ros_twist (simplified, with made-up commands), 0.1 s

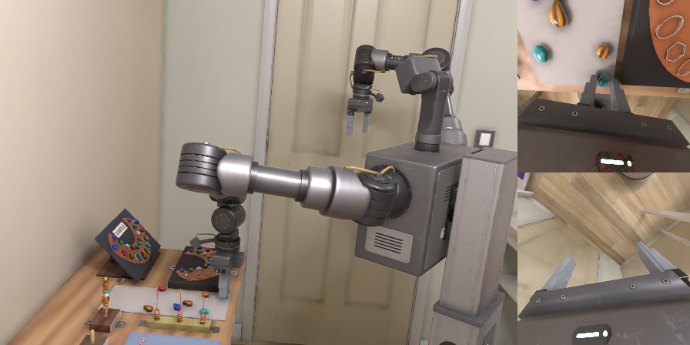R 479 -445 384, 0 0 -100, 0 100 0, 110. L 426 323 20, 0 0 -100, 43 -90 0, 25. Base. Camera -429 1326 670, 59 -77 -23, -78 -62 7

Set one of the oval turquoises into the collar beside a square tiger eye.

right_twist: {linear: {x: 0.000, y: 0.000, z: 0.000}, angular: {x: 0.00, y: 0.00, z: 0.00}}
right_gripper: {position: 0.110}
left_twist: {linear: {x: 0.004, y: -0.002, z: -0.010}, angular: {x: 0.00, y: 0.00, z: 0.00}}
left_gripper: {position: 0.025}
cmd_vel: {linear: {x: 0.000, y: 0.000}, angular: {z: 0.00}}
